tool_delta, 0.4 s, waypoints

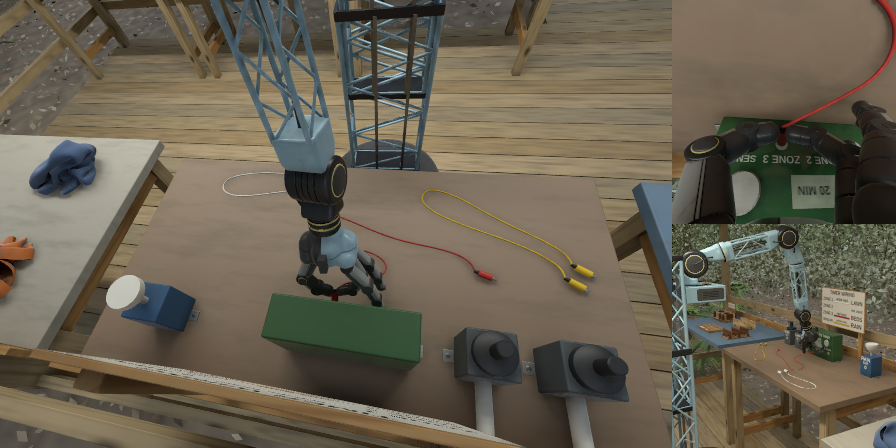R -81 646 199, 1 90 -43, 100 -4 -8, 6, tips 0 -18 160, 30 95 176, 0 12 160, -30 95 176. Camera 698, -11 86 50, 99 13 0

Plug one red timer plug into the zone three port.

R493502504500500500494t500518488i500500499m500474482r500500500
